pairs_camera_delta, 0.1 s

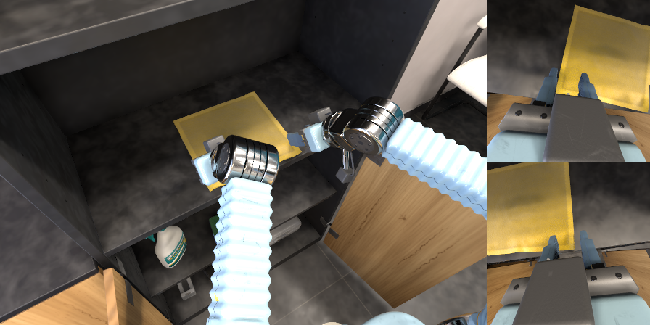R 132 -63 707, -34 -2 94, 86 -42 30, 40. L -72 -3 648, -34 -2 94, 86 -41 30, 40. Camera 1437, 0 -60 -80

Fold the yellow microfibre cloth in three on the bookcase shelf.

R: position x=+8 y=+0 z=-20 rotation rx=+0.9 ry=-0.5 rz=+0.3 | L: position x=+16 y=+19 z=-26 rotation rx=+0.6 ry=-0.2 rz=+0.2
